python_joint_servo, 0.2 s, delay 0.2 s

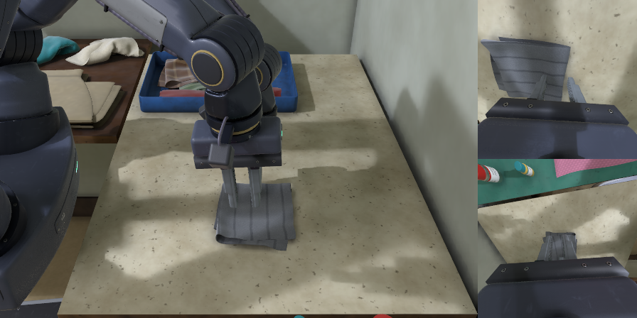R joints -59 59 -85 104 -130 -63 62, 467 -189 161, 11 4 -99, -98 18 -10, 20. L joints -27 58 -11 84 -8 45 17, 514 11 33, 0 -6 -100, 17 98 -6, 40. Torso joints 488. Base. Camera 399 -711 611, 9 80 -59, 99 -11 0
right.servo_j([-1.028, 1.022, -1.491, 1.816, -2.272, -1.097, 1.078])
right.gripper.move(0.020)
left.servo_j([-0.479, 1.017, -0.199, 1.459, -0.143, 0.781, 0.296])
left.gripper.move(0.040)
torso.move(0.488)
base.move(0.000, 0.000, 0.000)

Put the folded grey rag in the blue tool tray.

left.servo_j([-0.459, 1.046, -0.190, 1.455, -0.137, 0.751, 0.285])
